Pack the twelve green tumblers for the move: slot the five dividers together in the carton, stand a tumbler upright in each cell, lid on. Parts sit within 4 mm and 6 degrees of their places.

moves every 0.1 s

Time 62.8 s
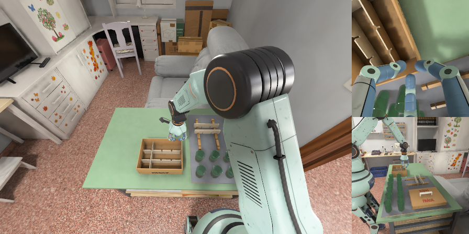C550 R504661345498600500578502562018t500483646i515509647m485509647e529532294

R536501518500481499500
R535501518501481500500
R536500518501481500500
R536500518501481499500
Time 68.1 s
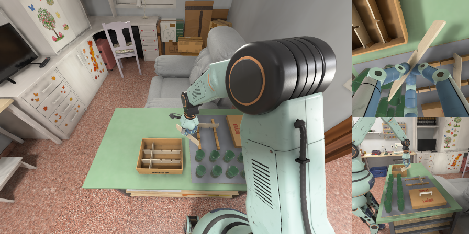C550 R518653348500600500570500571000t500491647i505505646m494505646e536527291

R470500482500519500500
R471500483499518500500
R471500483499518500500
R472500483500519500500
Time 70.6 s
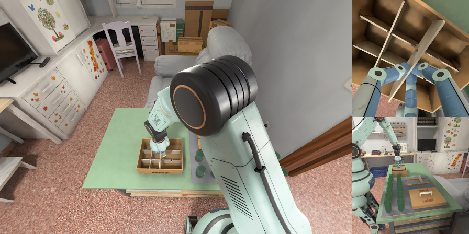C550 R481668325499600501600501499000t500491647i506505646m494505646e514534287

R500517500t501516490
R500519500t502516490
R500519500t502516491
R500515500t502516491
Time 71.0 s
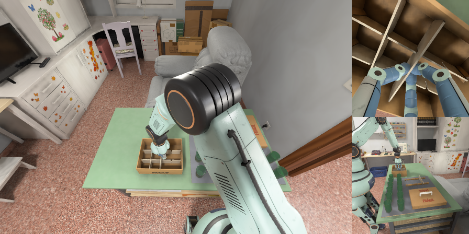C550 R481676325499600501600501499000t500491646i506505646m494505646e511539291

R500511500t501513493i489491492m513491491
Rt500504498i496497498m505497498
Rt500499500i501500500m499501500
R500501500t500497500i503501500m497501500
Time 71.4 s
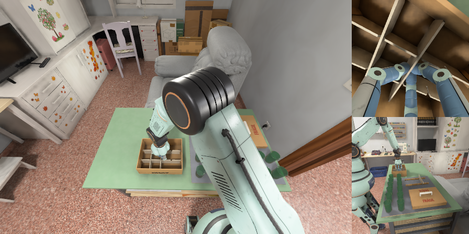C550 R480679326499600501600501499002t500490647i506505647m494506647e510541292

Rt500496500i503502500m496502500
hold
Rt500499499i503501500
hold
Rm496501501
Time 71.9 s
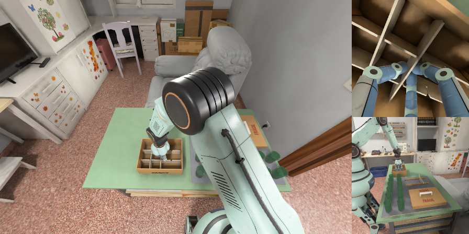C550 R480679326499600501600501499006t500487646i508507645m493507646e510541292

Ri504501501m495502501
Rm494502501
Ri505501501
Rm494502502
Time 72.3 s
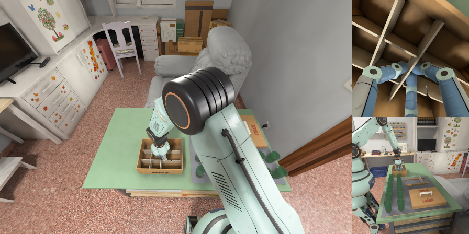C550 R480679326499600501600501499007t500487646i508507645m492507645e510541292

Ri505501502
Rm493502502
Ri505501502
Ri505501502m493501503
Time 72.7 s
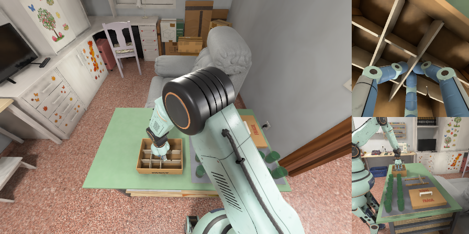C550 R480678326499600501600501499009t500487646i510507646m491508645e510541292

hold
Rm494501503
R501500499t500497501i508503502m490503503
R501494499t500496501i510503502m489503502
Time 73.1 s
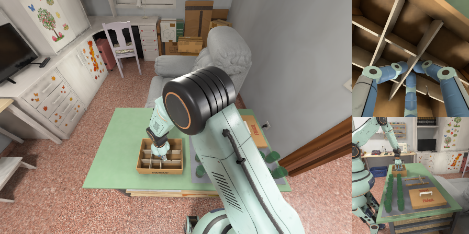C550 R481678325499600501600501499012t500486646i511508646m489508647e510541292

R500485500i509503502m489503502
R500473500i507501501m492502501
R501466502i498499499m501499499
R507469506i496499499m505498499
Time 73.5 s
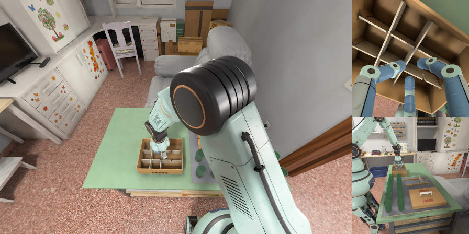C550 R481668326499600502600501499026t500483647i520510648m479510648e514534288

R514478511500498500500i495499499m506498499
R517488513500491500500m504499499
R518495514500485500500
R521498517500482500500
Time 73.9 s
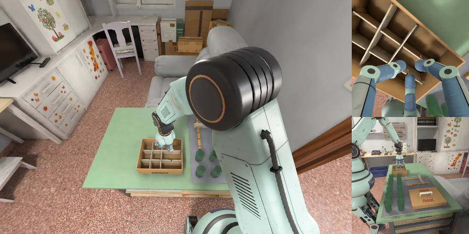C550 R489661332498600501599501514019t500483647i515509647m485508647e520530287

R525499520500481500500
R529500523500481500500
R530500523500481499500
R531500523500481499500
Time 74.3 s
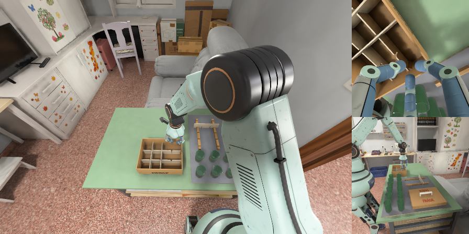C550 R502661341499600501591501542019t500483647i515509647m485508647e527531292

R530500523501481500500
R530501524501481500500
R530500524500481499500
R531500523500481499500
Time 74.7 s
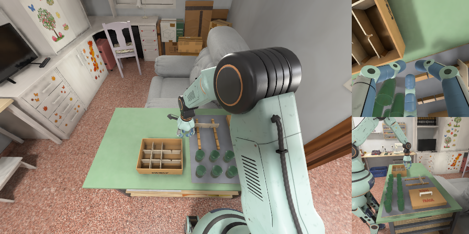C550 R515661352499600500575501566019t500483647i515509647m485508647e534533296

R530500523501481500500
R530500523501481500500
R530500524500481499500
R530500523500481499500
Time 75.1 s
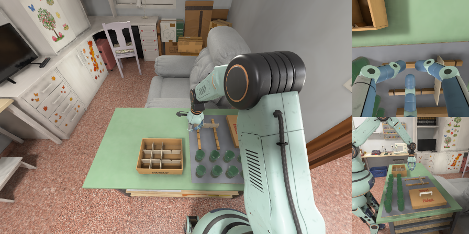C550 R527661361499600500556501583019t500483647i515509647m485508647e540537301

R530501523501481500500
R527501521501481500500
R525501519500481499500
R520501516500481499500
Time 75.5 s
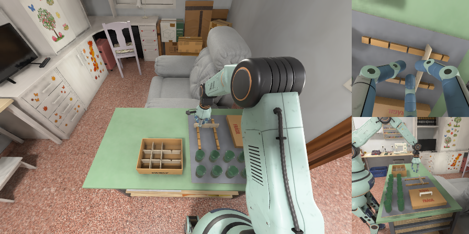C550 R540661371500600500526500597019t500483647i515509647m485508647e546541306

R517502513501481500500
R515502511501482500500
R516505512500484499500
R522513517500491499500
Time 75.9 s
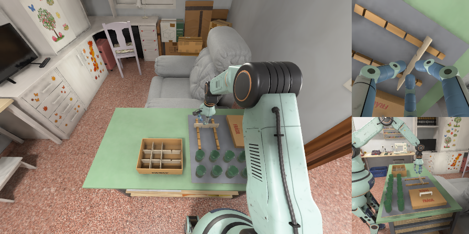C550 R548663377500600500501500600019t500483647i515509647m485508647e550545309

R524518519
R516518513
R507514505
R501507501
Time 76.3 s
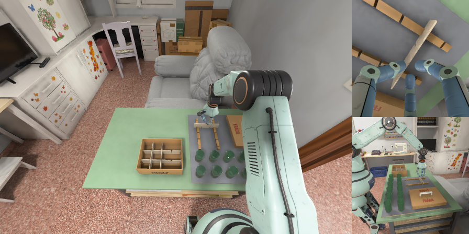C550 R554670381500600500501500600019t500483647i515509647m485508647e553553314

hold
R500500500
hold
R500502500
R500508500
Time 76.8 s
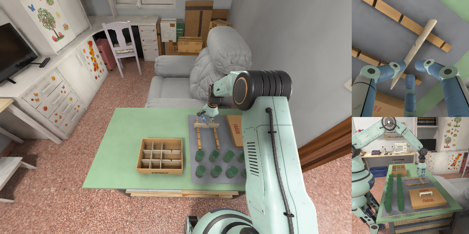C550 R554670382500600500501500600019t500483647i515509647m485508647e553553314

R500514500t500505500i495497500m505498500
R500517499
R500514499t500505500i495497500m505497500
R500508499t500505500i495497500m505497500
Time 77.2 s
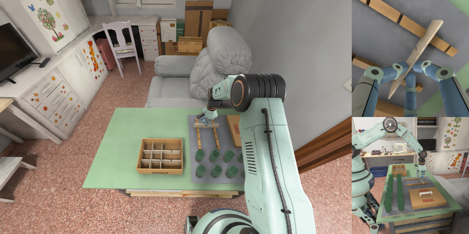C550 R554677381500600500501500600009t500488647i511506647m489507647e553557316

Rt500505500i495497500m505497500
Rt500500499i494497500m503498500
Rt500505497i494496496m505496496
Rt500511494i489492491m511492492
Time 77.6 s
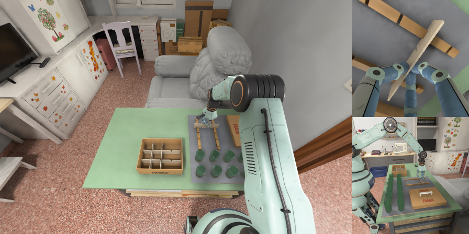C550 R554677381500600500501500600003t500489647i506505648m492505647e553557316

Rt500517491i484489487m517489487
Ri484489488m517489488
hold
R500498500m516489489
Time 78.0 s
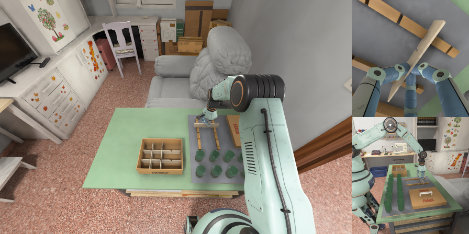C550 R554677381500600500501500600000t500491646i505504646m494504646e553557316

R500492500i485488488m515489489
R500484500
R500471500
R498460499
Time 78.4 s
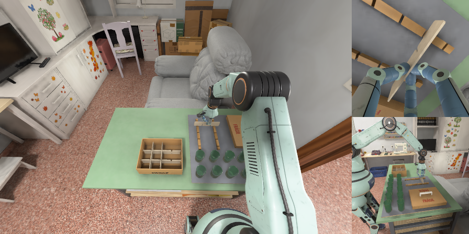C550 R554672381500600500501500600000t500491646i505504646m494504646e553553314

R493456494
R489462489500502500500
R487476488500508500500
R486489487499515500500
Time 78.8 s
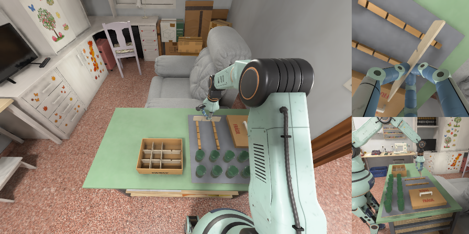C550 R550654378500600501506499600000t500491646i505504646m494504646e551542307

R484496484499518500500
R480499481499518500500i486487488m514488489
R478499479499518501500
R477500478500518501500
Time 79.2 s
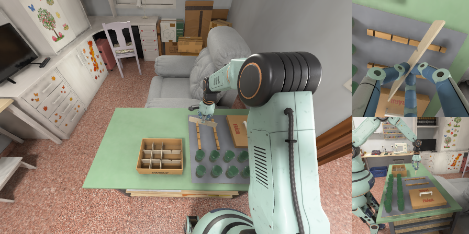C550 R541653369500600500533500595000t500491646i505504646m494504646e548537302

R476500477500519500500
R476500477499519500500
R476500477499518500500
R477500478500518500500
